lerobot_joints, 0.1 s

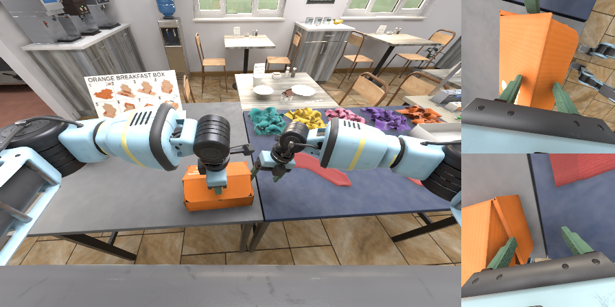R joints 101 38 -96 99 -92 67 -126, 485 -124 75, -2 26 -97, 10 -96 -26, 90. L joints 105 21 -89 112 75 -92 6, 424 39 155, 16 2 -99, -98 -9 -16, 62. Torso joints 453. Base. Head 0 48. Camera 164 0 566, 67 0 -74, 0 -100 0
{"right_j1.pos": 100.6, "right_j2.pos": 37.7, "right_j3.pos": -95.7, "right_j4.pos": 99.1, "right_j5.pos": -91.6, "right_j6.pos": 66.7, "right_j7.pos": -125.6, "right_grip.pos": 82, "left_j1.pos": 105.0, "left_j2.pos": 21.0, "left_j3.pos": -89.1, "left_j4.pos": 112.3, "left_j5.pos": 75.2, "left_j6.pos": -92.1, "left_j7.pos": 6.1, "left_grip.pos": 56, "t1.pos": 452.9, "forward.pos": 0.0, "left.pos": 0.0, "turn_left.pos": 0.0, "pan.pos": 0.1, "tilt.pos": 48.0}

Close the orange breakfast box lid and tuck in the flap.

{"right_j1.pos": 100.6, "right_j2.pos": 37.2, "right_j3.pos": -96.3, "right_j4.pos": 98.9, "right_j5.pos": -92.3, "right_j6.pos": 67.1, "right_j7.pos": -125.1, "right_grip.pos": 82, "left_j1.pos": 105.3, "left_j2.pos": 20.7, "left_j3.pos": -93.2, "left_j4.pos": 118.8, "left_j5.pos": 63.1, "left_j6.pos": -92.4, "left_j7.pos": 13.4, "left_grip.pos": 52, "t1.pos": 452.6, "forward.pos": 0.0, "left.pos": 0.1, "turn_left.pos": 0.0, "pan.pos": 0.2, "tilt.pos": 47.9}
